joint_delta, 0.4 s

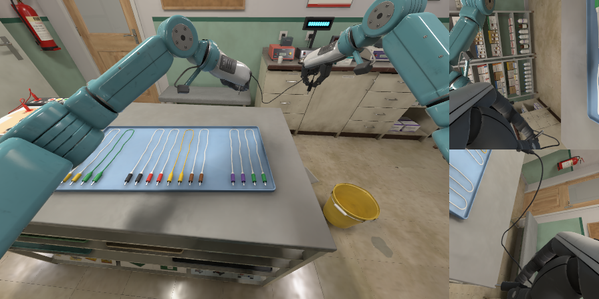R joints 103 35 -53 64 68 -75 -41, 730 -296 207, 41 -31 -86, 60 80 0, 0, tips 17 36 124, 17 58 125, 7 45 63. L joints 101 13 -60 70 86 -58 -72, 678 -47 210, 73 -24 -64, 30 95 -1, 1, tips 15 -36 124, 16 -57 126, 7 -45 62. Torso joints 191. Base. Head 0 43. Camera 203 0 388, 73 0 -68, 0 -100 0

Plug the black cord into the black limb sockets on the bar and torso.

R498502499497487515500501t502515495i502486494m500500500 L503472516444503531415499t502489496i501510497m500500500 E501500
